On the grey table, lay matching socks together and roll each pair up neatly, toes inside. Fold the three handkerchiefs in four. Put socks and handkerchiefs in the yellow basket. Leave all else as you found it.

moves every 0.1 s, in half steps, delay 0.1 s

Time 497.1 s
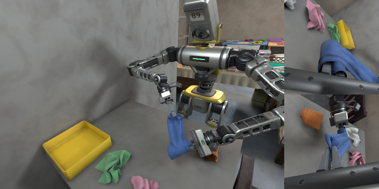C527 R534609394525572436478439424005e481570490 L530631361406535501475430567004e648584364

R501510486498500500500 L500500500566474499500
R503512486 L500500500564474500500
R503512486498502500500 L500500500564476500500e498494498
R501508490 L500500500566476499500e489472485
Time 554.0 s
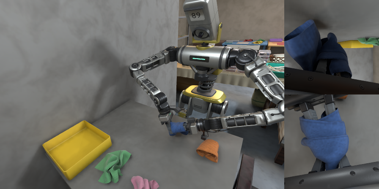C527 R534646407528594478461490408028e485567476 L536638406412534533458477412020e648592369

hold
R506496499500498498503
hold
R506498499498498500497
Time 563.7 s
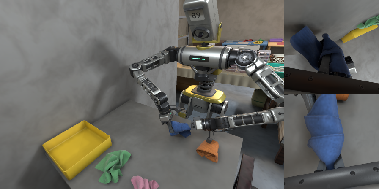C527 R535645407528593478462490408011e485567476 L543636404412534533452440436012e659594374

R500500500500500500540
R500500500500500500540
R500500500500500500521
hold
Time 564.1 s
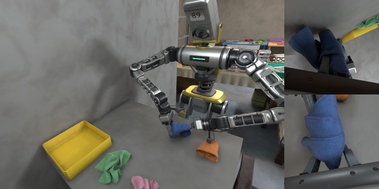C527 R535645407528593478462490408055e485567476 L543636404412534533452440436012e659594374

hold
hold
hold
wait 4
R506500499
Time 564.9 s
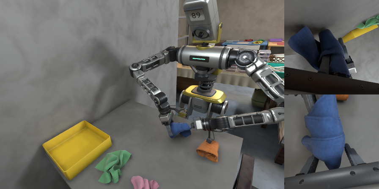C527 R535645407528593478462490408066e485567476 L543636404412534533452440436012e659594374

R510498497
R520494496
R525492494
R523494494
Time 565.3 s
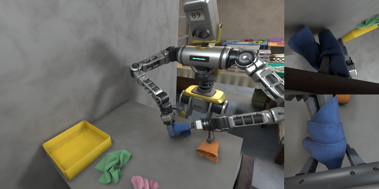C527 R537645406528593478462490408066e485567475 L543636404412534533452440436012e659594374

R515496495
R506498497
hold
hold
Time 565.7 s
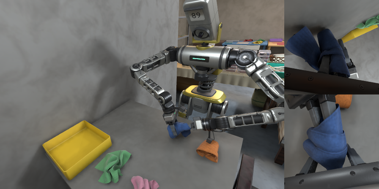C527 R540644405528593478462490408066e486567473 L543636404412534533452440436012e659594374

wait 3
R500500500500502500494
hold
R500500500500500500494
hold
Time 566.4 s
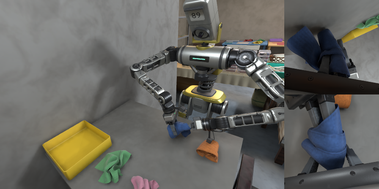C527 R540644405528593478461490408054e486567473 L543636404412535533452440436012e659594374

R500500500500500500494
hold
R502500502500500500494
hold
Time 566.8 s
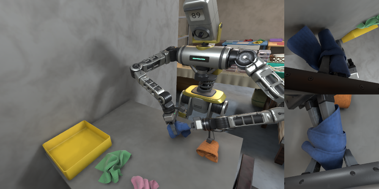C527 R540644405528593478461490408043e486568473 L543636404412535533452440436011e659594374

R500500500500500500494
R500500500
R502500500500498500494
hold
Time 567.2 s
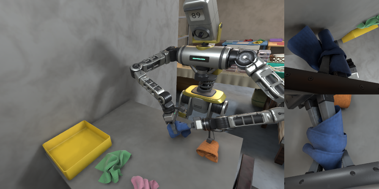C527 R540644405528593478461490408037e486568473 L543636404412535533452440436011e659594374

R502500500500500500494
hold
R502498500500500498494
hold
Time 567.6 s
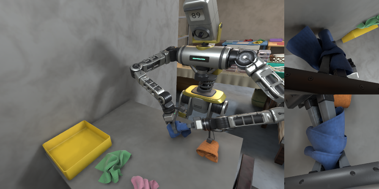C527 R540644405528594478461490408022e486568473 L543636404412535533452440436011e659594374

R502500500500500500494
hold
R504498500498500500494
hold
